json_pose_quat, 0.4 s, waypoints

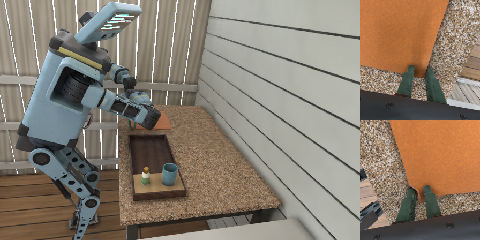R 326 77 15, 2 -1 -100, 100 -6 2, 18. L 338 326 15, 2 0 -100, -100 6 -2, 22. Base. Camera 117 -1199 699, 34 84 -43, 94 -32 13
{"right": {"position": [0.326, 0.077, 0.015], "rotation": [0.009, 0.726, 0.687, 0.005], "gripper": 0.018}, "left": {"position": [0.338, 0.326, 0.015], "rotation": [0.005, -0.687, 0.726, -0.006], "gripper": 0.022}, "base": [0.000, 0.000, 0.000]}

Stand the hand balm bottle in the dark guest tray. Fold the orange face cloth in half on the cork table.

{"right": {"position": [0.333, 0.076, 0.009], "rotation": [0.004, 0.727, 0.687, -0.002], "gripper": 0.004}, "left": {"position": [0.348, 0.326, 0.009], "rotation": [0.001, -0.687, 0.727, -0.001], "gripper": 0.009}}
